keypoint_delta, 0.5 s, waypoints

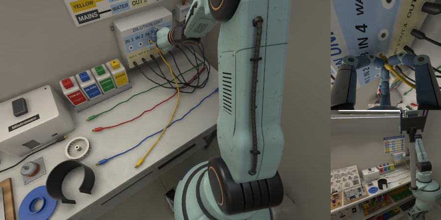R -61 476 676, -61 56 55, 4 72 -69, 12, tips 0 -11 129, 14 6 132, -14 6 132. Base. Head -32 58. Camera 695, 0 85 53, 100 0 0

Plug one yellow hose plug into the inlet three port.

R497503503501497500498482517t500505498i485494489m515493490 B500500500
